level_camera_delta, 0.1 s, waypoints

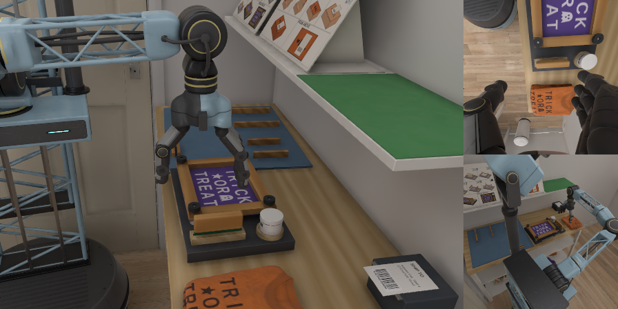R -45 406 723, 1 100 1, 99 -1 12, 135, tips 0 -79 176, 30 79 178, 0 79 179, -30 80 179. Base. Camera 621, 2 45 89, 100 -4 0

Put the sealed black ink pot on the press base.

R485496495499496501513t500492500i500507500m500508499r500507499 B500500500
